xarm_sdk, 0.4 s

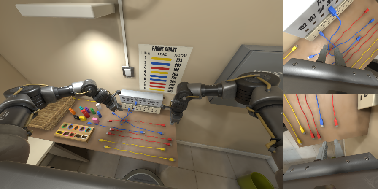R 490 -161 953, 0 0 -100, 100 -3 0, 22. L 544 225 974, 26 -37 -89, -86 -51 -4, 24. Base. Camera 131 10 1571, 69 9 -72, 12 -99 0
right.set_servo_cartesian([490.4, -160.7, 953.0, -179.8, 0.2, 88.3])
right.set_gripper_position(173)
left.set_servo_cartesian([544.1, 224.9, 973.7, -177.5, -26.8, -60.4])
left.set_gripper_position(184)
base.move(0.0, 0.0, 0.0)

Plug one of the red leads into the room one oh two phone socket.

right.set_servo_cartesian([508.1, -150.7, 918.1, -180.0, 0.2, 88.3])
left.set_servo_cartesian([530.2, 271.2, 964.7, -177.1, -9.2, -67.9])
